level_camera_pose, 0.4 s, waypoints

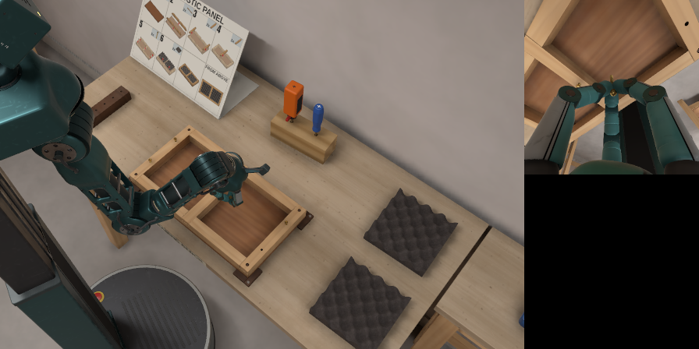R -84 1222 727, 0 100 1, -42 1 -91, 0, tips 0 -7 151, 9 5 152, -5 3 152. Base. Camera 1351, 0 84 55, 100 0 0
R479806432500600501458501409000t500500500i500500500m500500500 B500500500

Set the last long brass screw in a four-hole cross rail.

R494810412501600500441500419000t500506497i489493494m510496495
